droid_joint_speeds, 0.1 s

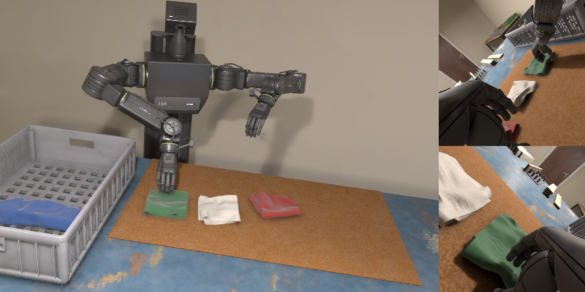R joints 103 25 -120 100 53 -65 101, 578 -82 32, 5 -1 -100, 98 -17 5, 38, tips 13 14 104, 17 64 105, 3 65 105, -10 65 102, -23 67 92. L joints 94 83 -82 129 92 -52 8, 444 233 177, 13 -12 -99, -75 63 -17, 40, tips 13 -13 104, 18 -66 105, 3 -65 105, -11 -66 102, -23 -68 92. Torso joints 621. Base. Camera 1890 -299 807, -88 25 -41, 23 97 10

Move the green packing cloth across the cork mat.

[-0.07, -0.02, -0.02, -0.03, -0.07, 0.02, 0.04, 0.53, 0.000, 0.000, 0.000, 0.000, 0.000, 0.000, 0.000, 0.000, 0.000, 0.000, 0.000, 0.000, 0.000, 0.000, 0.000, 0.00, 0.00, 0.00, 0.00, 0.00, 0.00, 0.00, 0.50, 0.000, 0.000, 0.000, 0.000, 0.000, 0.000, 0.000, 0.000, 0.000, 0.000, 0.000, 0.000, 0.000, 0.000, 0.000, 0.001, 0.000, 0.000, 0.00]
